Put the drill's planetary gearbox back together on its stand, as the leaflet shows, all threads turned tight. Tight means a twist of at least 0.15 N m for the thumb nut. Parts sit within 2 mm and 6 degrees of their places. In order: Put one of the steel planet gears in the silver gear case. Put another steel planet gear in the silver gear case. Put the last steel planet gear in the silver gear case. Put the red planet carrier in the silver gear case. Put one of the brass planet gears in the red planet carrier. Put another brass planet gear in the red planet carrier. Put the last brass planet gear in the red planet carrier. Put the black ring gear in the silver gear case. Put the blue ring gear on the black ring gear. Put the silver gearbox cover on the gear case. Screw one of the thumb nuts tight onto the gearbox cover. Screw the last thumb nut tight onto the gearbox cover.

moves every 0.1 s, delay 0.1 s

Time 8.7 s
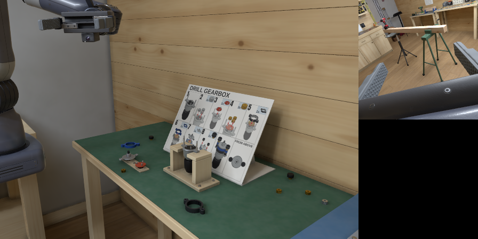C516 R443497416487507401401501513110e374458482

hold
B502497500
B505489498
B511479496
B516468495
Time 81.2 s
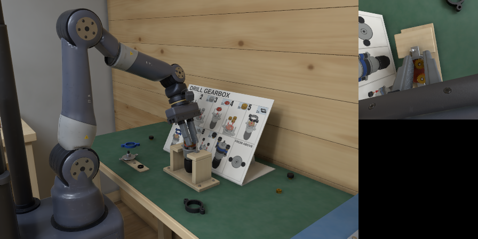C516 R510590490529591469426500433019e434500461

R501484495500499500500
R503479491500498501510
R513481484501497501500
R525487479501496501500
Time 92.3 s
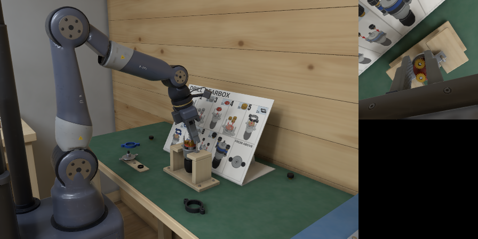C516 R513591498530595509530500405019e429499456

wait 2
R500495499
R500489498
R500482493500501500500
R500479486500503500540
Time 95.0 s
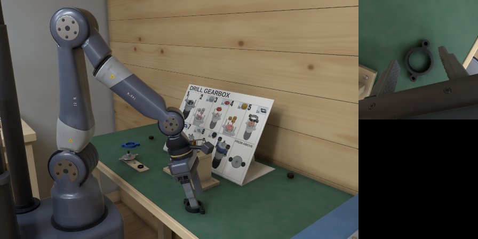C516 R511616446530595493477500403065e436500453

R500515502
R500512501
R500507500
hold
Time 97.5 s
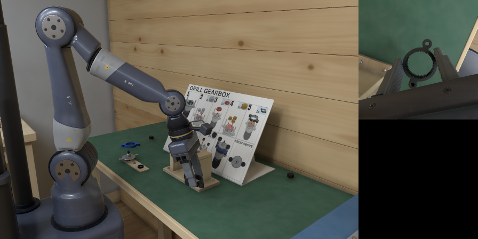C516 R511598452529595490467500406051e421499453

R499462534
R499468539500499500500
R499471544500498500500
R499478546500498500500
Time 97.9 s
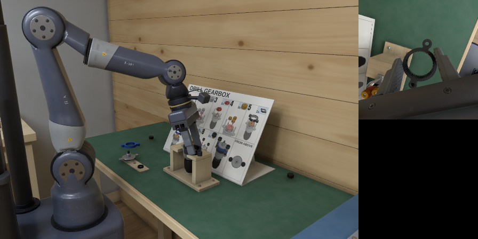C516 R511582467529595490466500406051e417499451

R499484549500497500500
R499495546501497500500
R499505541
R500514529
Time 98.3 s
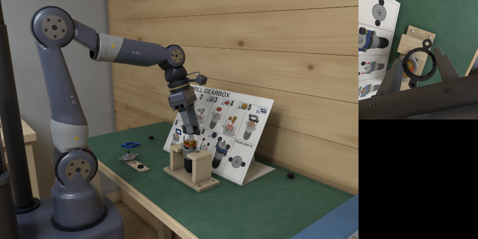C516 R510577485530595490469500405051e422499452

R500519517
R500516507
R500510502
R500505499
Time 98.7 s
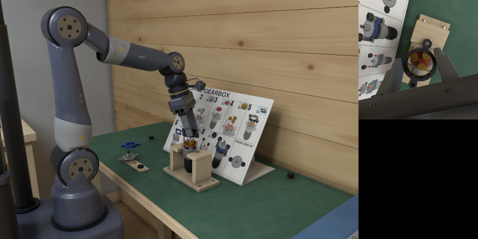C516 R510584494530595491470500405051e427499455

hold
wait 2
R500500499
R500501499
R500503499
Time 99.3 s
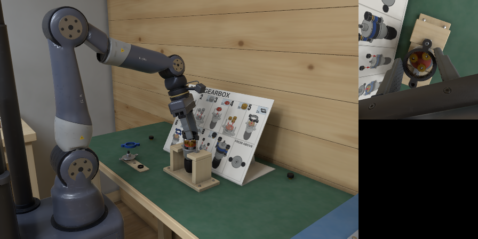C516 R510585494530595491470501405051e428499455

R500504499
R500506500
R500507500
R500509499
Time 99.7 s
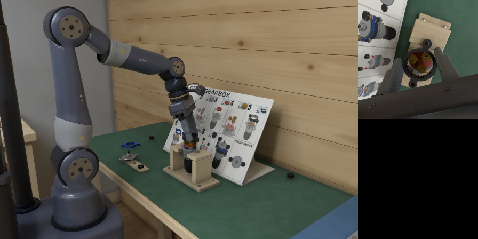C516 R510587494530595491470501405051e429499456

R500511499
R500513499
R500512499
R500508499
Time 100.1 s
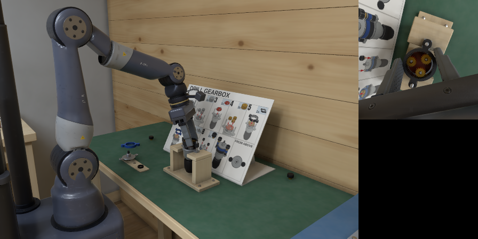C516 R510593494530595491470501405051e430499457

R500505499
hold
hold
hold
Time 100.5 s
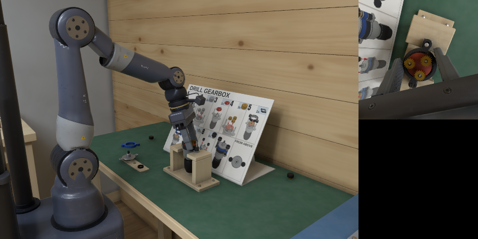C516 R510594494530595491470501405051e431499458

R500500499500500500510
R500500499500500500508
hold
hold
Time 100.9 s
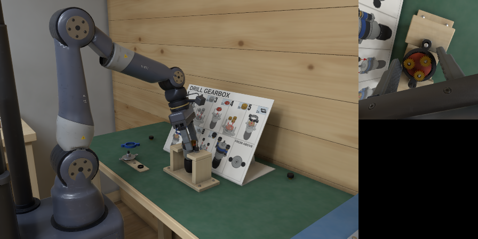C516 R510594494530595491470500405059e431499458

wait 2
R500495500
R500489500
R499481501
R497476504500498500500
R490477511499495499500
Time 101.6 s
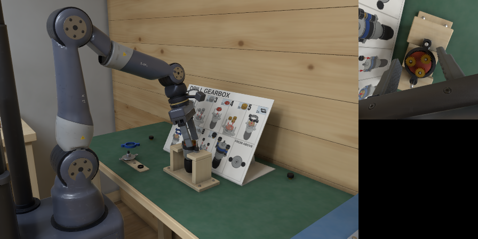C516 R510590494530595491470500405059e429499456

R483482519499491499507
R476490529500486498500
R471498536500483498500
R468504538500482498500
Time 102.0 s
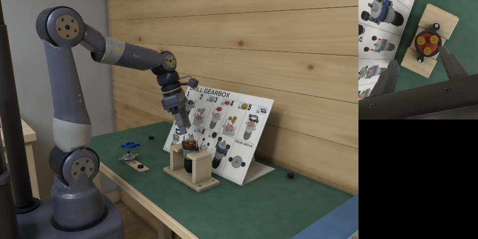C516 R501582505533594496487500401066e424499453

R468507539500482497500
R466510540501481497500
R466511540501481498500
R466513541501481498500
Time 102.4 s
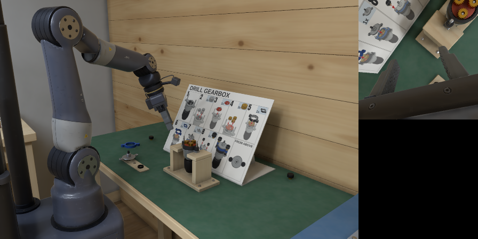C516 R487585522538593505514500401066e425499453

R467514541501482498500
R466515541501482497500
R465515541502482498500
R466516540502483498500
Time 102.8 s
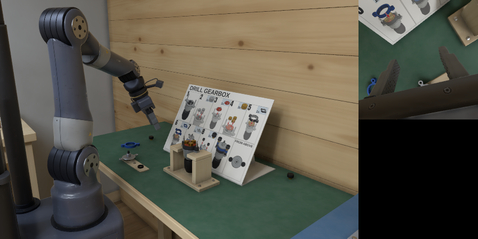C516 R472591540539591516540499408066e427499461

R467518540502484498500
R466519540502485498500
R467520539503486498500
R468523538503486498500
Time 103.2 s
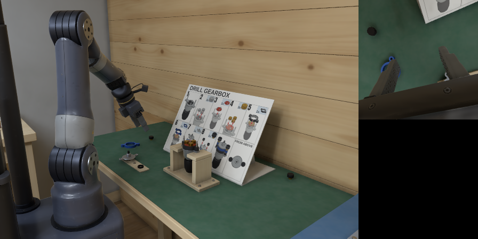C516 R457599558537589527560499420066e427501474

R471525534502488499500
R476527527502490499500
R483526519502493499500
R492520509
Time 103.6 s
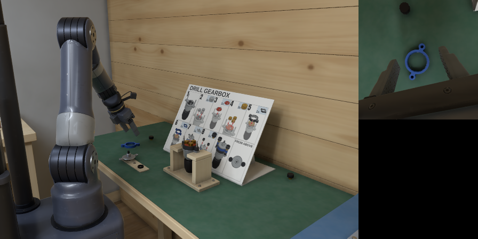C516 R447609571534587535572499431066e425504485

R497512503501499500500
R500505500
hold
hold
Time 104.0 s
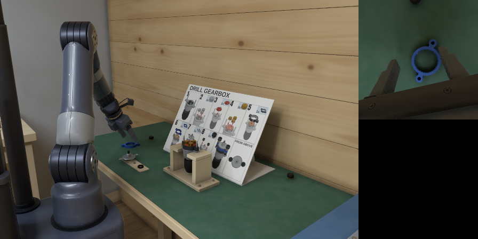C516 R444615574534587537574500433066e425507490

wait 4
R501499499
hold
hold
hold
R502502497
R504506495
R505511495
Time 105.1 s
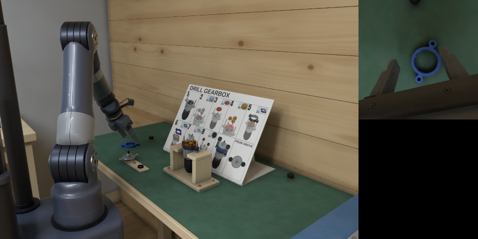C516 R445616573534587537574500433066e425507490

R504513497
R502510498500501500500
R501506499
R500503499
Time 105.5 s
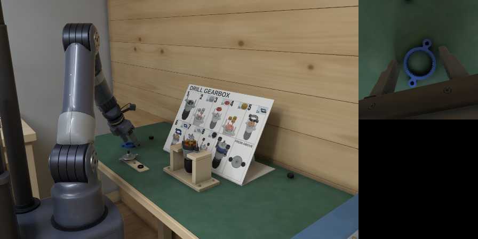C516 R446621572534587536573500432066e425508493

hold
hold
R500499499500500500460
R500499499500500500460
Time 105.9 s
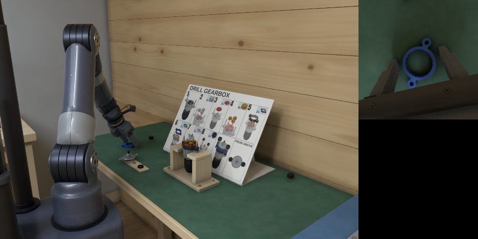C516 R446621572534587536573500432066e425508494

R501499499500500500460
R501499499500500500460
R500499499500500500490
R500499499501500500490
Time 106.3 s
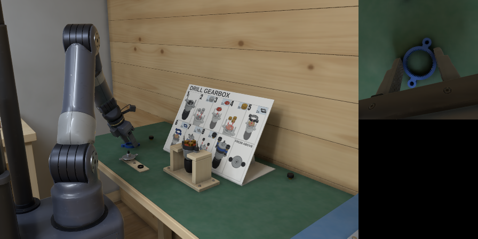C516 R446621572534587536573500432051e425508494

R500499500501500500490
hold
hold
hold
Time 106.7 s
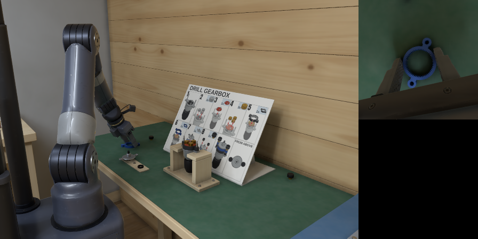C516 R446621572534586537573500432051e425508494

hold
R501496498
R501492498
R504484495500501500500
R507478491500503500500
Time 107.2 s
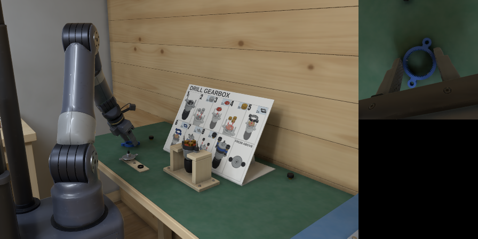C516 R447618571534586537573500432051e425507491

R514473483500506500500
R521470476500508500500
R527470469500510500500
R530473465500512500500
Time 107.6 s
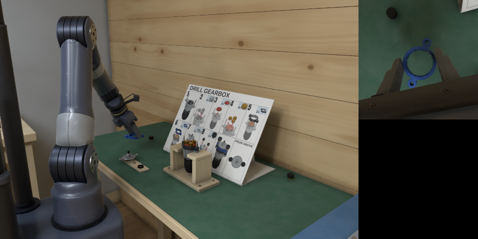C516 R455606562538587533565500424051e427502477

R531475463500514500500
R532476462499515500500
R533477462499516500500
R534478460500516500500
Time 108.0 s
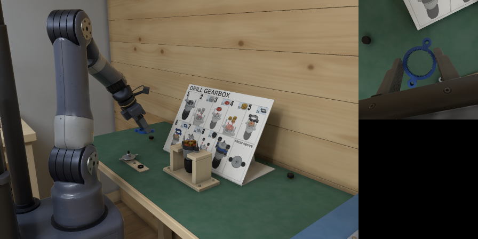C516 R469595545544587523547500411051e427499462

R533479460500516499500
R533480460500517499500
R534481460499518499500
R534482460499519500500
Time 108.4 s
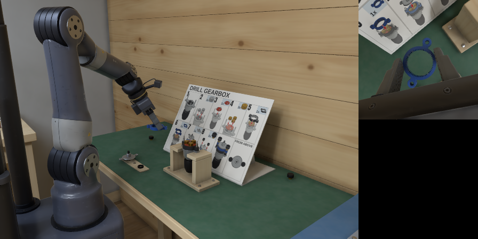C516 R483587528548587512523500403051e424499452

R533483461500519500500
R532484461500518499500
R533486459499518499500
R533488460499519499500
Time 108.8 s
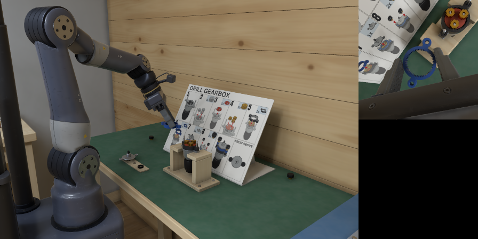C516 R495581513550587500499501400051e421499448

R531494462500518500500
R528500466500516500500
R521508475499512499500
R514514484499508499500
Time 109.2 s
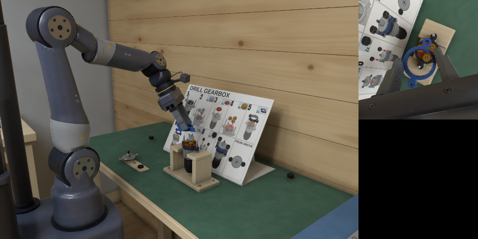C516 R507579497548587488475501403051e421499450

R507513492
R503509497500501500500
hold
R500501500
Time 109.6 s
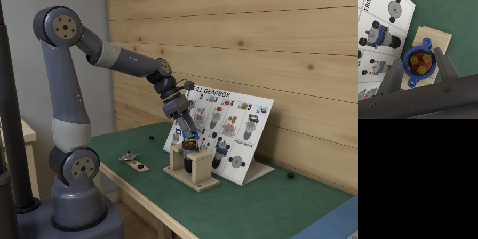C516 R510584494547587485470500405051e424499453

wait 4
R499500500
hold
R500500500
hold
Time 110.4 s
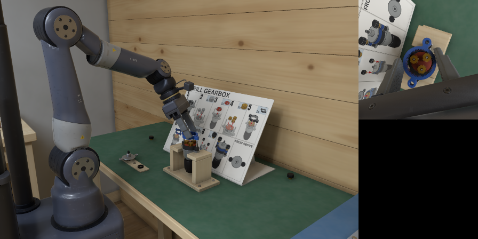C516 R510584495548587485470500405051e424499453

hold
R500500500
R500502500
R500503500
R500504499
R500506499
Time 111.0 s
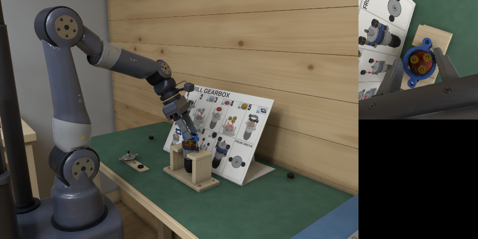C516 R510586495548587485470500405051e425499453

R500507500
R500508500
R500509499
R500507499
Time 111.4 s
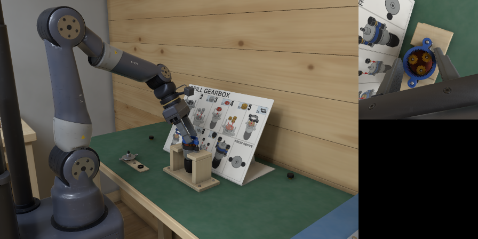C516 R510589495547587485470500405051e426499454

R500504500
R500502500
hold
hold
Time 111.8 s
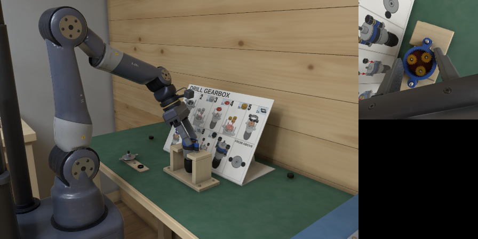C516 R510591495548587485470500405051e426499455

hold
R500500499500500500510
R500500499500500500508
hold
hold
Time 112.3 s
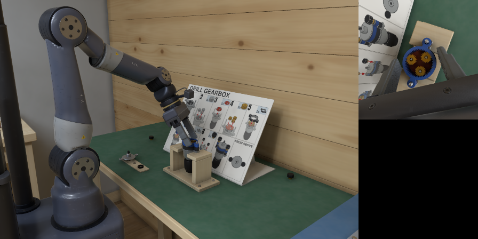C516 R510591495547587485470500405059e426499455

hold
hold
R500496500
R499491500
R496485502500498500500
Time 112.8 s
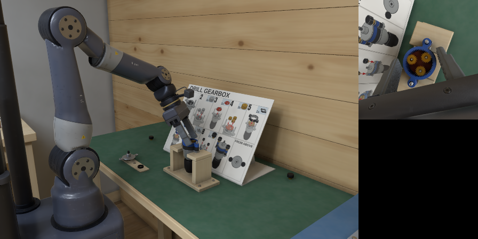C516 R510590495547587485470500405059e426499455

R492483506500495500473
R483486511500491500500
R474492516500487500500
R469498519500485500500
